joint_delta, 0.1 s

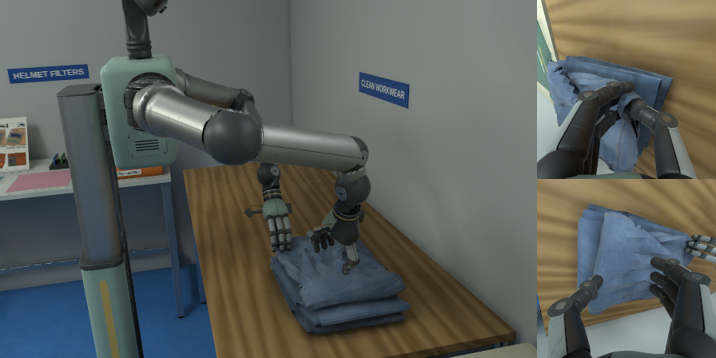R joints 87 72 -104 98 -64 19 8, 471 -358 988, -2 42 -91, -33 86 40, 69, tips 0 -44 145, 23 42 147, 0 42 147, -23 42 147. L joints 71 27 -112 105 -29 -11 64, 401 -69 886, -1 -59 -81, 1 81 -59, 0, tips 0 3 142, 23 1 142, 0 -14 148, -23 -4 145. Torso joints 858. Base. Camera 100 -1385 1558, 19 93 -32, 97 -22 -5

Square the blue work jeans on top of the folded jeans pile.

R482523501481510526515502t500500500i500500500m500500500r500500500 L500500500501499500501500t500487492i500501499m500517494r500506497 B500500500
